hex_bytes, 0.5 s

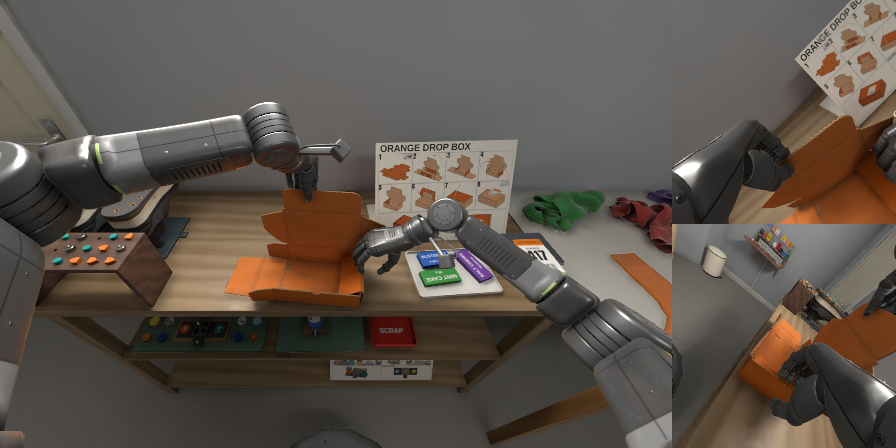R 89 526 390, -21 98 2, -98 -21 3, 32, tips 15 23 124, 21 70 125, 4 70 125, -13 71 121, -28 72 109. L -61 359 477, 1 100 5, -17 5 -98, 0, tips 16 -39 124, 21 -51 126, 4 -51 125, -13 -49 122, -28 -50 110. Base. Head 0 42. Camera 1408, 0 69 73, 100 0 0

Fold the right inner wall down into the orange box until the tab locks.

81281780A745807873BD17FE8458008007807EF7F985681A7FF7BD8017FF7BD800800800800800800800FFF8008008008008008008038008128078157FF800800800800800800800800
